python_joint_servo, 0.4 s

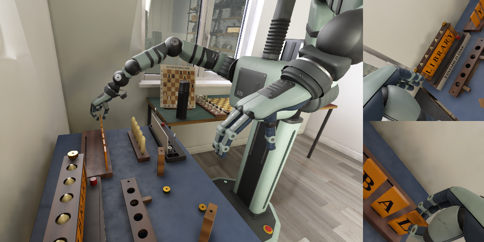R joints 111 26 29 64 21 -9 -37, 682 -298 94, 1 0 -100, 100 0 1, 13, tips 13 26 104, 20 52 105, 5 52 105, -9 34 55. L joints 159 0 -48 108 -51 -21 -23, 474 356 309, 1 0 -100, -97 26 -1, 81, tips 13 10 103, 18 -89 104, 3 -89 105, -11 -90 102. Torso joints 580. Base. Camera 698 545 463, -42 -81 -41, -90 42 10
right.servo_j([1.941, 0.459, 0.503, 1.125, 0.366, -0.163, -0.640])
right.gripper.move(0.013)
right.move_thumb(0.013, 0.026, 0.104)
right.move_index(0.020, 0.052, 0.105)
right.move_middle(0.005, 0.052, 0.105)
right.move_ring(-0.009, 0.034, 0.055)
left.servo_j([2.771, 0.003, -0.837, 1.880, -0.891, -0.372, -0.396])
left.gripper.move(0.081)
left.move_thumb(0.013, 0.010, 0.103)
left.move_index(0.018, -0.089, 0.104)
left.move_middle(0.003, -0.089, 0.105)
left.move_ring(-0.011, -0.090, 0.102)
torso.move(0.580)
base.move(0.000, 0.000, 0.000)

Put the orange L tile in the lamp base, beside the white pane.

right.gripper.move(0.001)
right.move_thumb(0.013, 0.031, 0.104)
right.move_index(0.020, 0.044, 0.105)
right.move_middle(0.005, 0.044, 0.105)
